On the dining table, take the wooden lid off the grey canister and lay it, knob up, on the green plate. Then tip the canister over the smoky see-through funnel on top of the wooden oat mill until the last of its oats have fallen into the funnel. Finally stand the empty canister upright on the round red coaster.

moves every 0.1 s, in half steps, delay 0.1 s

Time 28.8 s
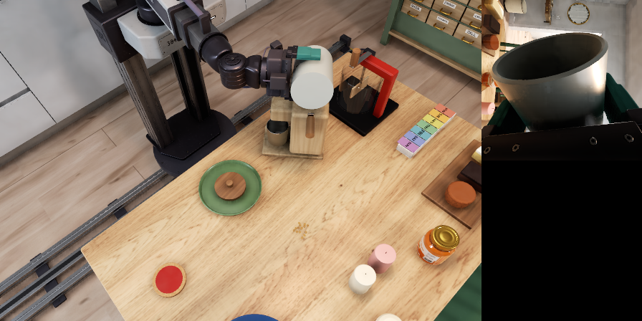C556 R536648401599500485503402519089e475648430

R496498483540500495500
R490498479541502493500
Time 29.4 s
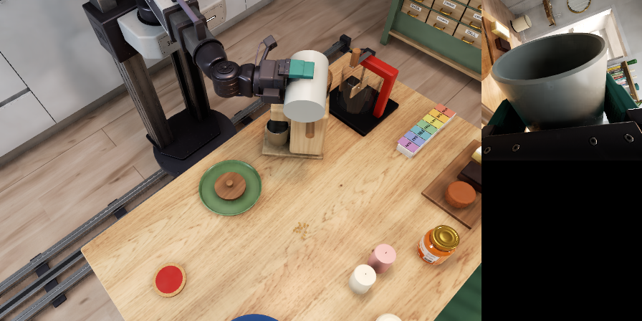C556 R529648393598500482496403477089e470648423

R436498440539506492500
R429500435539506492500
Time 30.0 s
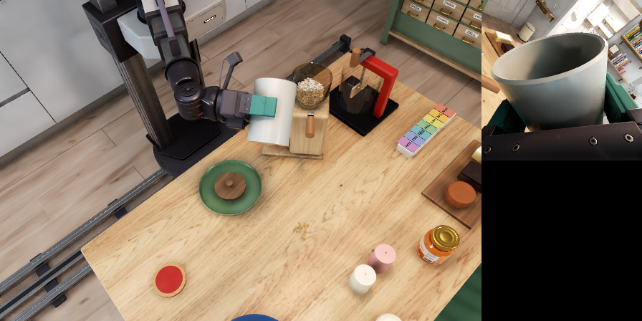C556 R508648373598500478487421441089e454648408

R413500421537506490500
R414498419537506492500
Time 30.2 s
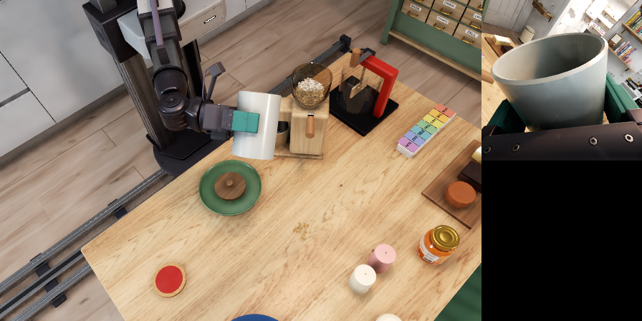C556 R499648365597500476483430431089e447648401

R412498418535504491500
R412498418535504490500
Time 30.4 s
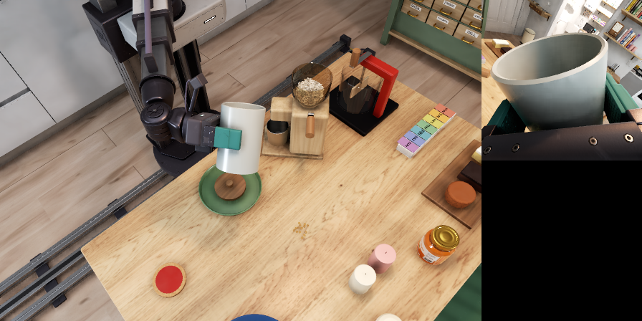C556 R491648357597500475480439423089e440648395

R412500418533504489500
R412500418533506491500
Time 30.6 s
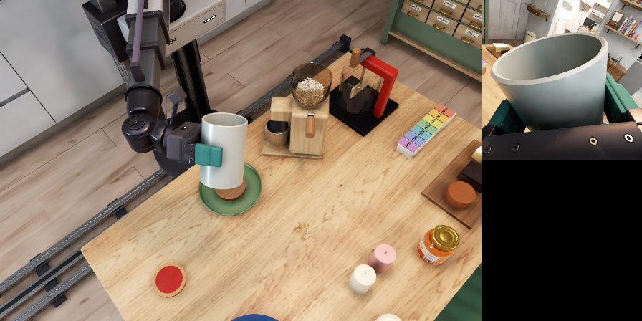C556 R482648350596500474477450417089e433648387

R412498418531506491500
R411498420531504491500
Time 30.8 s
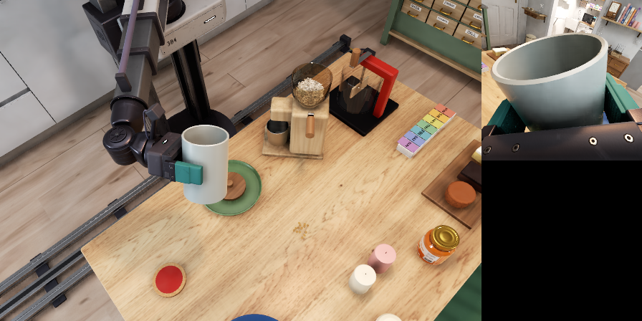C556 R473648342596500472474460412089e426648380

R413498421531504491500
R411498420531504491500
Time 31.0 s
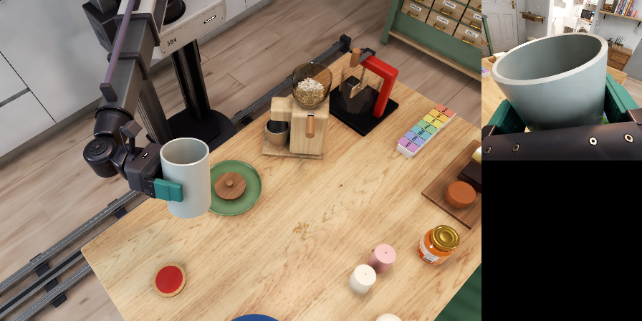C556 R465648334596500471472471409089e419648373

R412498418531504491500
R417498424527504490500
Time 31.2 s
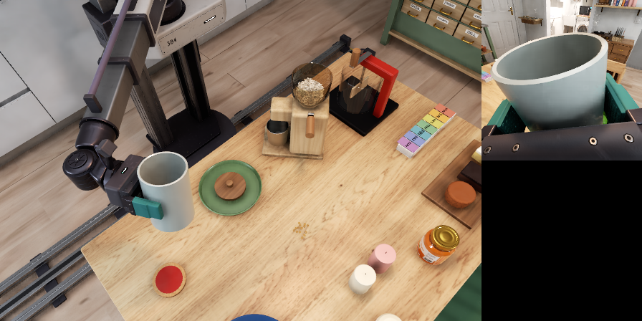C556 R456648326595500470470482406089e411648366

R426498430525504491500
R439498445520504492500
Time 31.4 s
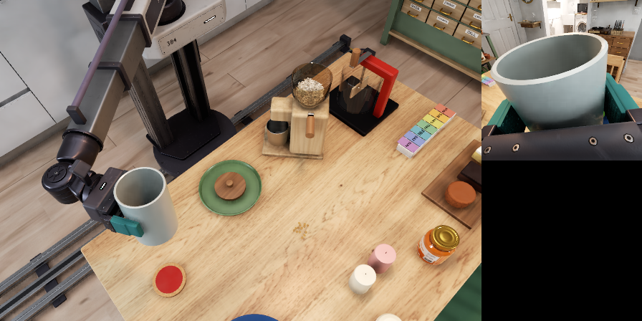C556 R448648319595500469469491405089e405648359

R452498456515502495500
R467498472509502496500
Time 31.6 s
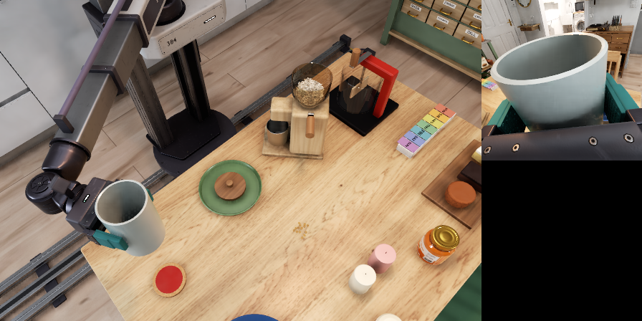C556 R443648314595500468468497405089e401648355

R485498486
hold
